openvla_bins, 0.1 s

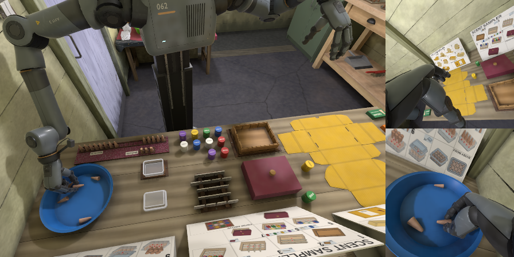R -472 228 728, 22 57 79, -3 82 -58, 0, tips 17 34 124, 24 58 125, 6 44 72, -13 40 63. L 444 -281 636, 1 63 78, -50 -67 55, 96, tips 17 13 122, 29 -106 123, 6 -107 125, -18 -107 121. Base. Camera 1551, -1 -62 -78

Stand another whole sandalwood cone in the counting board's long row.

128 128 128 128 134 135 0 128 128 128 128 128 128 128 128 128 128 128 128 128 128 128 128 128 128 255 128 128 128 128 128 128 128 128 128 128 128 128 128 128 128
